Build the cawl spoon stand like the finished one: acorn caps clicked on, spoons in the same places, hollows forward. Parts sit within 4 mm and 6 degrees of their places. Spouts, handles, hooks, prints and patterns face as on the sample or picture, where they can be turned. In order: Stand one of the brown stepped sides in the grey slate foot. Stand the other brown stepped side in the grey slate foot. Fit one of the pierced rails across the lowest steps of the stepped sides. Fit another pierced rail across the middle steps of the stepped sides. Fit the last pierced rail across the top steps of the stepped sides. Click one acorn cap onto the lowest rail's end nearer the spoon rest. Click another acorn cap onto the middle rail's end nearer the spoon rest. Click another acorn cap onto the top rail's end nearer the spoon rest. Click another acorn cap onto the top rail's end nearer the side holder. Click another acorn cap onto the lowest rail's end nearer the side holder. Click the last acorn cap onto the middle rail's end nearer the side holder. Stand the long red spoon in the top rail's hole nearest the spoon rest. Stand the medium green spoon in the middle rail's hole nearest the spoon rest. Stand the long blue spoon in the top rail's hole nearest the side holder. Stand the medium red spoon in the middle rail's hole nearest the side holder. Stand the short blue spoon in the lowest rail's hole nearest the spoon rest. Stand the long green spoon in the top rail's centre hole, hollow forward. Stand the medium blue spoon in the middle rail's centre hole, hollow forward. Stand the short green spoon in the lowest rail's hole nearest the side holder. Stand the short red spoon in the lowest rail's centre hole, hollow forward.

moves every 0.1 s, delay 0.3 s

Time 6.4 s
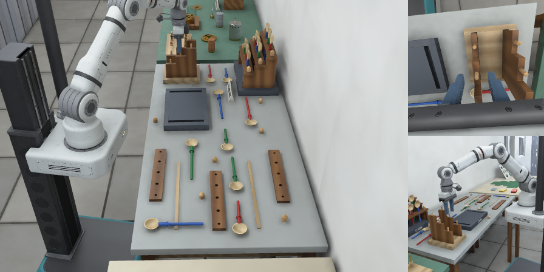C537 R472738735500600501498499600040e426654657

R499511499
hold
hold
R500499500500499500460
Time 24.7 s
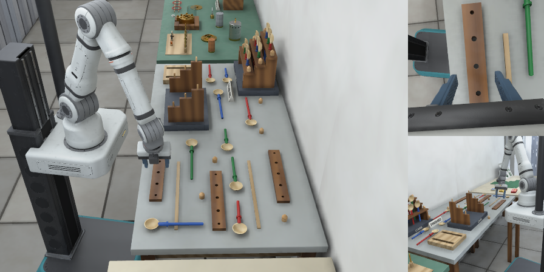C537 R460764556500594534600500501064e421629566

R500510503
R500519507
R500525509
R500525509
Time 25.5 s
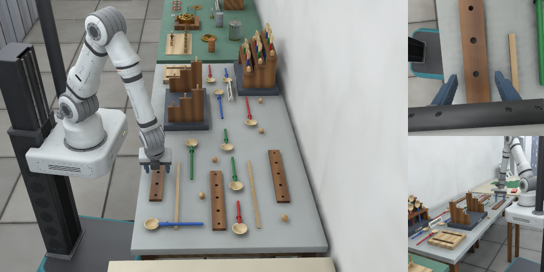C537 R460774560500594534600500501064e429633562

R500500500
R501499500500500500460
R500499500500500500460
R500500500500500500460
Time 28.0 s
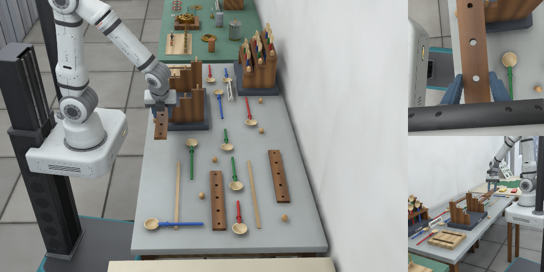C537 R463737604500594534600500502044e395619591

R505500553
R505500553
R505500553
R506500553
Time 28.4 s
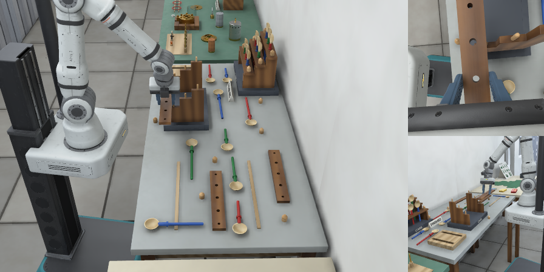C537 R466737627499594534600500503044e399620594

R506500553
R506500553
R505501550
R504508535
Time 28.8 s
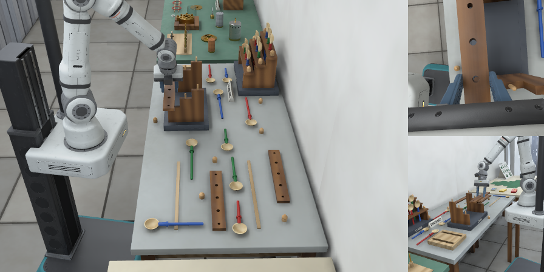C537 R468737650499594534600500503044e405621601

R503514519
R502512507
R500505502500499499500
hold
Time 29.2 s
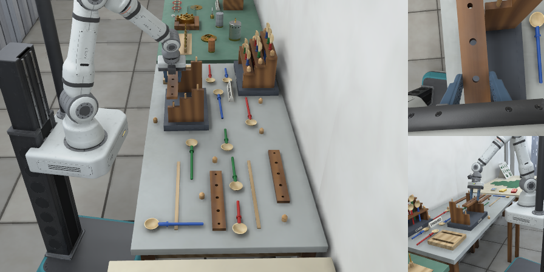C537 R469738667499594534600500503044e410623607

R500499499500500500500
hold
hold
R500507500
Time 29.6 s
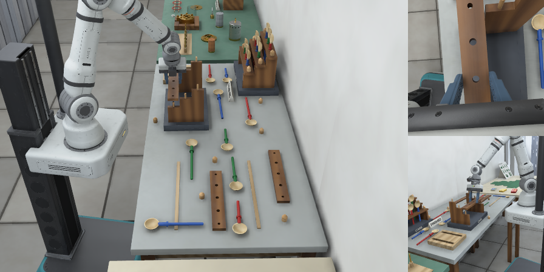C537 R469741668500594535600499504044e412624609

R500513501
R501514501
R500510500
R500510499
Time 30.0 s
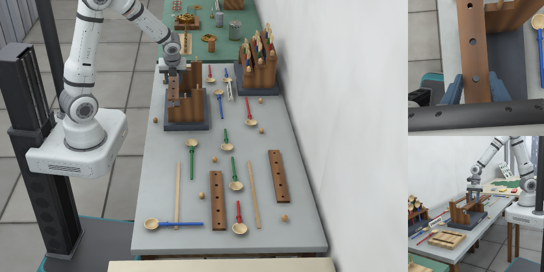C537 R469742668499594535600499504044e413624609

R500511500
R500511500
R500509500
hold
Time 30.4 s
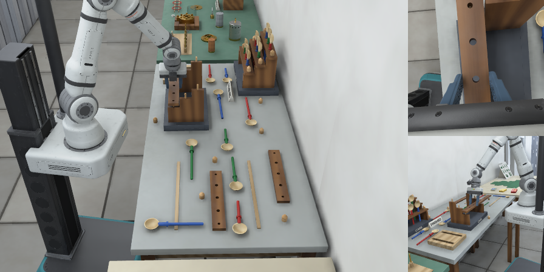C537 R470748668499594535600499504044e417626612

R500501500
hold
hold
R500501500500500500511
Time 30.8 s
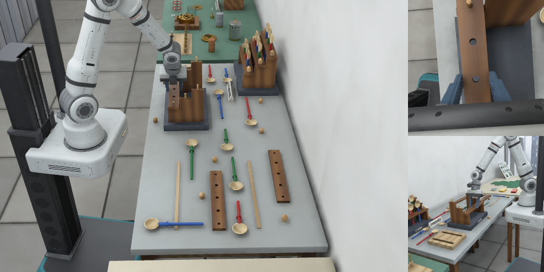C537 R470751668499594535600499504044e419626613

hold
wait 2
R500493499
R500482497
R503469493499500500500
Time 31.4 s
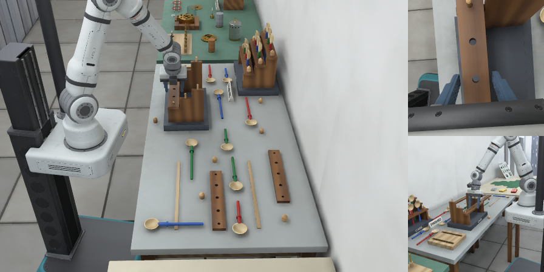C537 R470751668499594535600499504055e419627613

R510459488498500500500
R522460484497500500509
R534470481497500500500
R544482480496500500500
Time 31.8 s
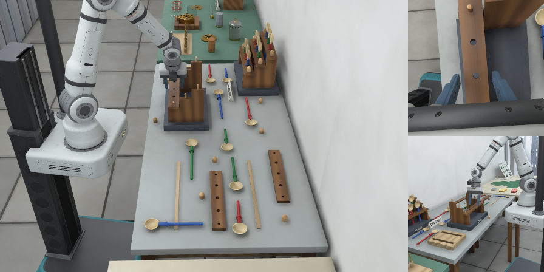C537 R470744667499594534600499504055e415624610

R549491479496500500500
R550495479497501500500
R550495479497501500500
R550495479497500499500
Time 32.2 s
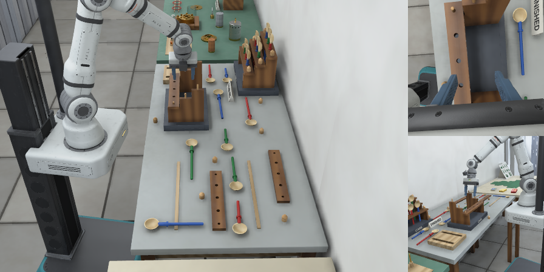C537 R483731659499595530600500504064e415624606

R550496479497500499500
R549496478497501500500
R549496477497501500500
R547497474497500499500
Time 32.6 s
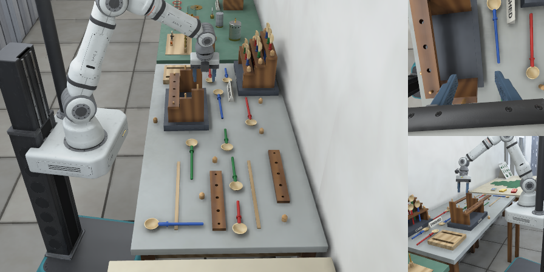C537 R507728649499597525600500503064e431630606

R545499471497500499500
R542501467496500499500
R540503463496501499500
R536505460497501500500
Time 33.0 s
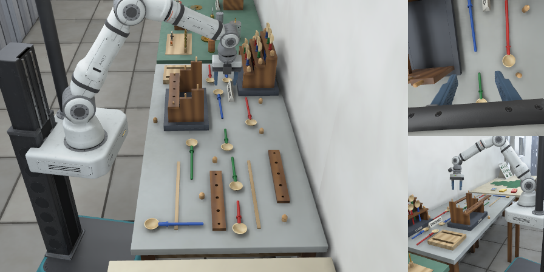C537 R526727640499598521600500503064e442636605

R532507457497500500500
R529509455497500499500
R525510454497500499500
R522510452497501500500
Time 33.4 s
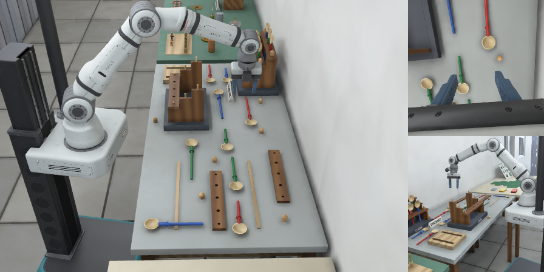C537 R544728622500599516600500502064e457647600

R521511451497501500500
R520512451497500499500
R520512451496500499500
R520512451496500500500
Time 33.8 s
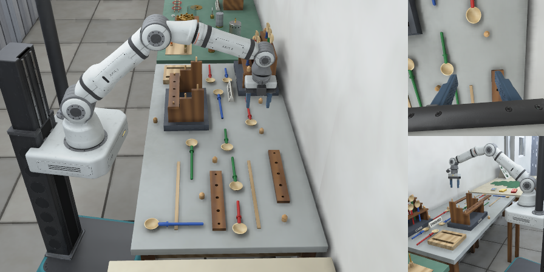C537 R554732604500599512600500502064e463653594

R520513451497501500500
R519518453497501499500
R517525457497500499500
R514534465496500500500
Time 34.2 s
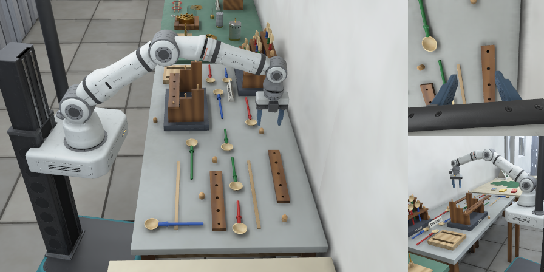C537 R563737583500600507600500501064e471664585

R510543475496500500500
R505543487
R501535495498500499500
R500522499
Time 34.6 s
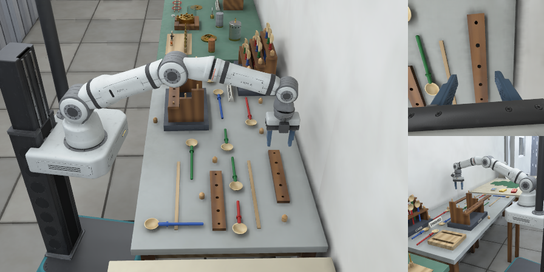C537 R570750563500600502600500501064e479682576

R500510500
hold
hold
hold
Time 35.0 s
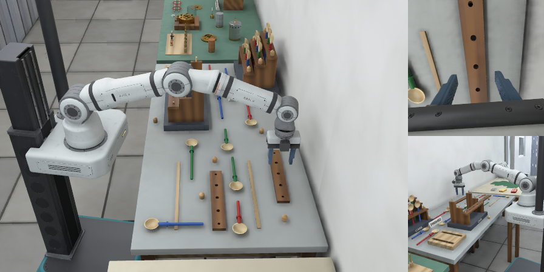C537 R571763560501600500600499501064e481685576

hold
R499509500
R499519500
R499526500
R500526500
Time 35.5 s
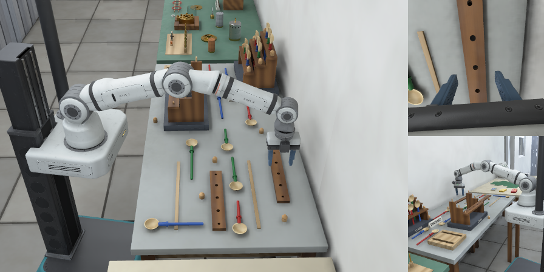C537 R571764560501600500600499501064e481686576

R500522500
R500517500
R500509500
hold
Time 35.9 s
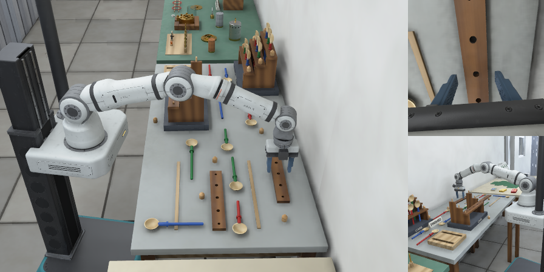C537 R571773560501600500600499501064e482689575

R500499500
R500500500500501500460
R500500500500501500460
R499499500500500500460
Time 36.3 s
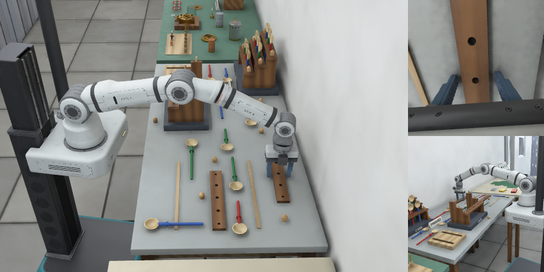C537 R571778560501600500600499501064e483692575

R499499500500500500460
R500500500500500500460
R500500500500500500490
R500498500500500500490
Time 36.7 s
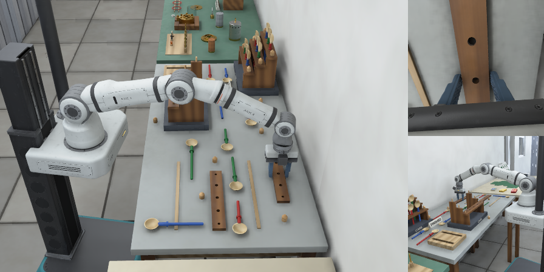C537 R571778560501600500600499500044e483692575

R500487500500500500490
R500472500
R498457502
R496448504
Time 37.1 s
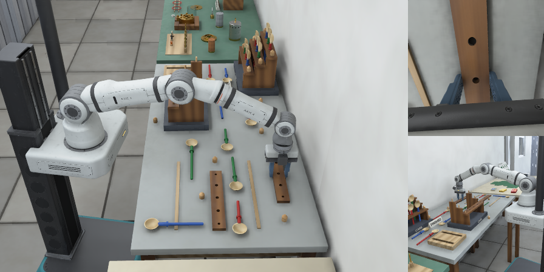C537 R571778560501600500600499500044e483692575

R493444509500499500500
R489445513
R484449519
R480453524
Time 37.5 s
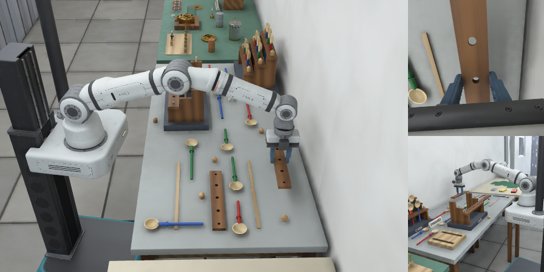C537 R570759561501600500600499500044e480683576

R475459530
R471465534
R468473538
R466479540500499501500
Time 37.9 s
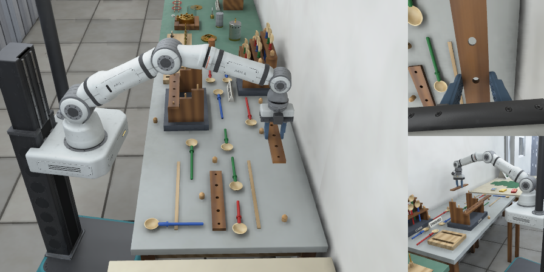C537 R563738570501600500600499501044e472666581

R464486542
R463490543
R464493543
R464494543
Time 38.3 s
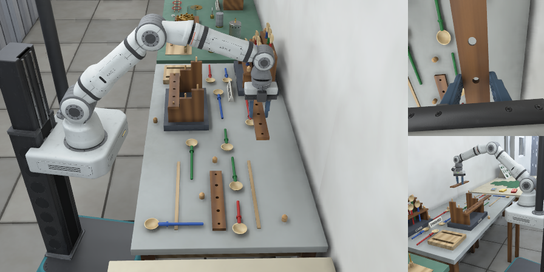C537 R549727587501600500600499502044e459649589

R464495543
R463495543
R463495543501499500500
R464495543
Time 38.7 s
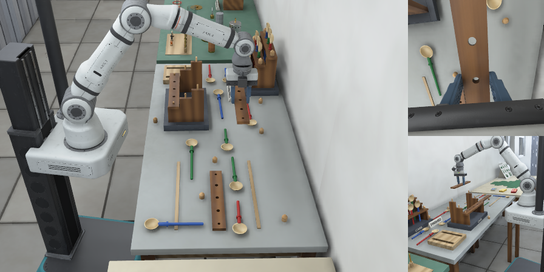C537 R532724608501600500600499502044e443636598

R464494543
R464495544
R464495544
R464495543
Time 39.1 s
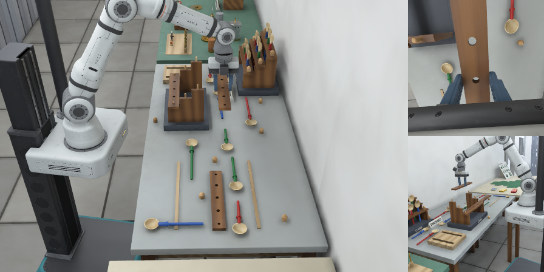C537 R518723624501600500600499503044e434631602

R464495543500499500500
R464495543
R464495543
R465498542
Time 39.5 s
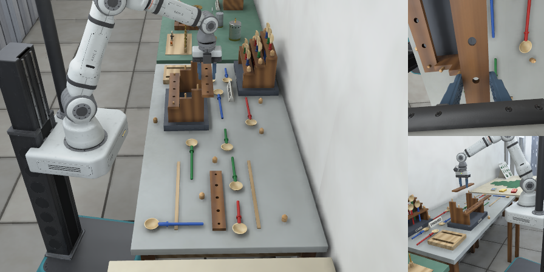C537 R501720646501600500600499503044e422627608

R468511538
R474524531
R485530519
R494528507
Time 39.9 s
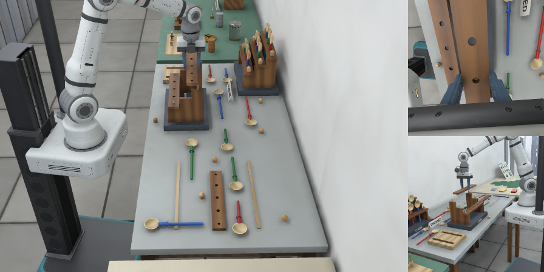C537 R487720662502600500600498503044e417625611

R499516500
R500505499
R500500500500499500500
hold
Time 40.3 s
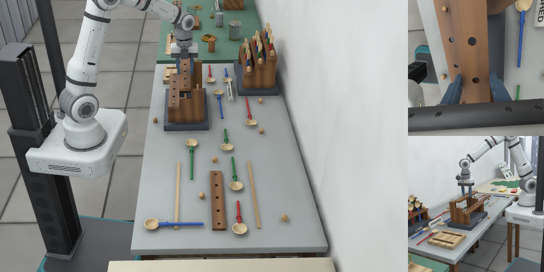C537 R482732669501600500600499503044e418627617

hold
R500505500
R500511499
R501513499
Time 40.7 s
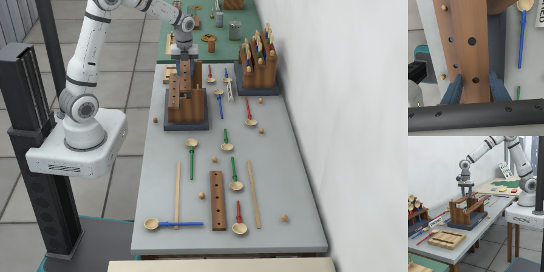C537 R482732669501600500600499504044e419627617

R501511500
R500510500
R500511500
R500511500
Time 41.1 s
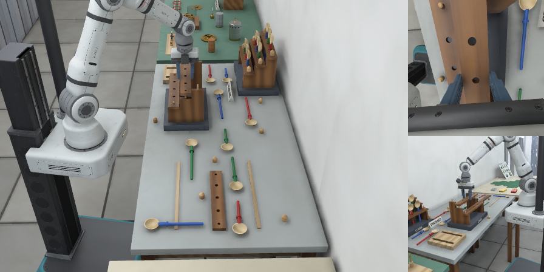C537 R482737669501600500600499504044e421629619

R500509500
R500505500
hold
hold
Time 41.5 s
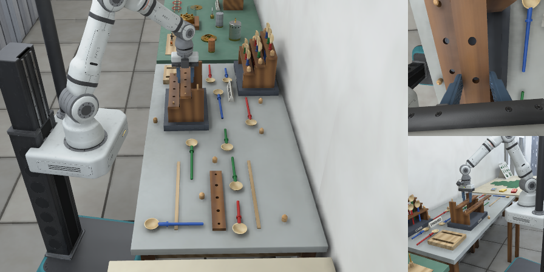C537 R482742669501600501600499504044e422630620

R500501500499500500511
hold
hold
hold
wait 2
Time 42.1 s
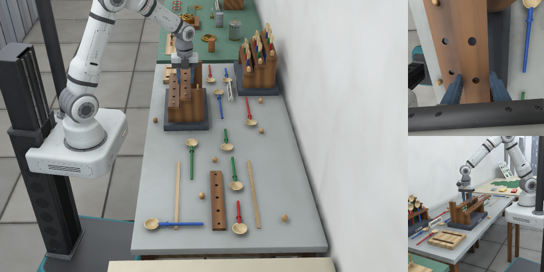C537 R482742669501600501600499504047e422630620

R500493500
R500481500
R501468496
R505459488
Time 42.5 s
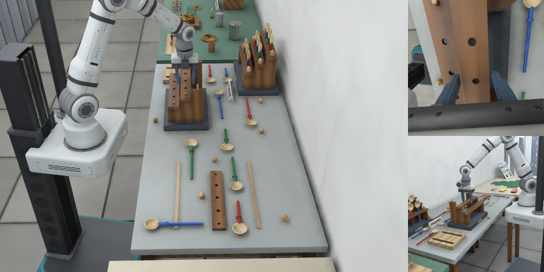C537 R482742669501600500600499504055e423630620

R511463476500500500509
R517479463
R521494454
R523503451
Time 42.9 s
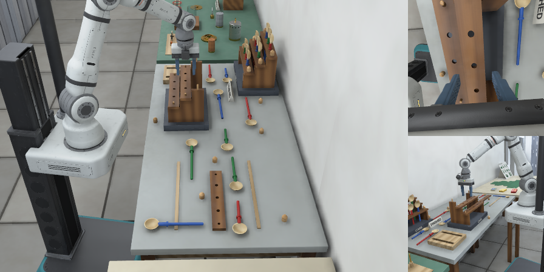C537 R483728665501600500600499504055e418627616

R523506451
R523508451
R523508451
R522507451
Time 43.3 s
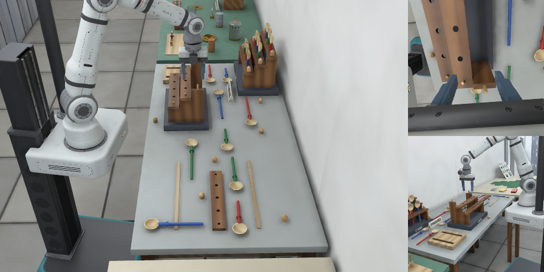C537 R492725646501600500600499504064e417625608

R521507451
R520507451500501500500
R518508450
R515508449
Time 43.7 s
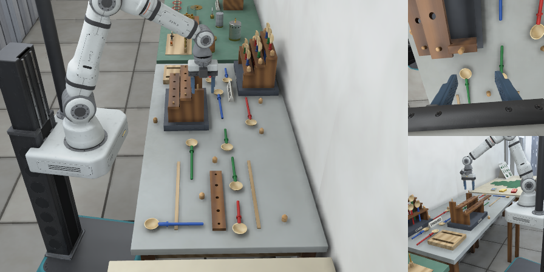C537 R503729622501600500600499504064e423626601

R513507448
R511506447
R509507447
R507508447
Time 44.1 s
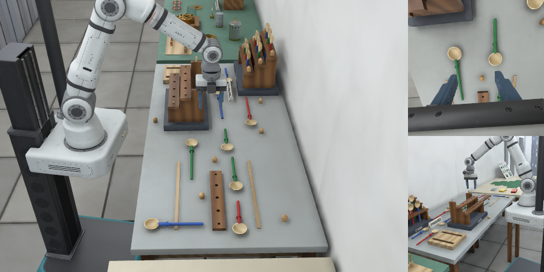C537 R509732602501600501600499503064e427627596

R505507447
R503507446
R502507446
R501507447
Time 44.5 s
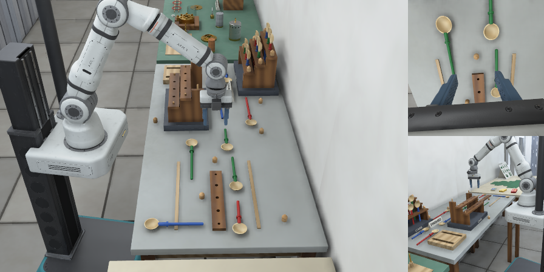C537 R513735579501600500600499503064e432629588

R501507447
R501508447
R502512448
R501520451
